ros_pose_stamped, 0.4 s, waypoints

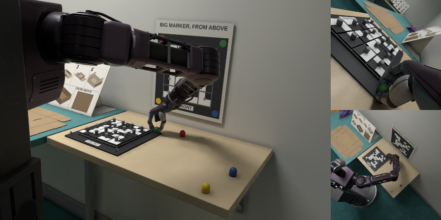R 508 -215 22, -1 1 -100, 25 97 0, 13, tips 13 26 104, 20 51 104, 5 52 105, -8 36 47, -18 35 42. Base. Camera -483 -465 404, 94 21 -28, 23 -97 6
pose: {position: {x: 0.5081, y: -0.2150, z: 0.0219}, orientation: {x: -0.124, y: -0.992, z: -0.003, w: 0.005}}
gripper: {position: 0.0128}
thumb: {thumb_x: 0.0131, thumb_y: 0.0261, thumb_z: 0.1044}
index: {index_x: 0.0198, index_y: 0.0505, index_z: 0.1043}
middle: {middle_x: 0.0051, middle_y: 0.0524, middle_z: 0.1047}
ring: {ring_x: -0.0081, ring_y: 0.0357, ring_z: 0.0472}
little: {little_x: -0.0180, little_y: 0.0350, little_z: 0.0425}
base: {forward: 0.0000, left: 0.0000, turn_left: 0.000}

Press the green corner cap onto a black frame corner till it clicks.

pose: {position: {x: 0.5085, y: -0.2151, z: 0.0233}, orientation: {x: -0.124, y: -0.992, z: -0.003, w: 0.005}}
gripper: {position: 0.0174}
thumb: {thumb_x: 0.0131, thumb_y: 0.0227, thumb_z: 0.1046}
index: {index_x: 0.0199, index_y: 0.0542, index_z: 0.1048}
middle: {middle_x: 0.0052, middle_y: 0.0559, middle_z: 0.1051}
ring: {ring_x: -0.0082, ring_y: 0.0359, ring_z: 0.0471}
little: {little_x: -0.0178, little_y: 0.0351, little_z: 0.0424}
base: {forward: 0.0002, left: -0.0001, turn_left: 0.000}
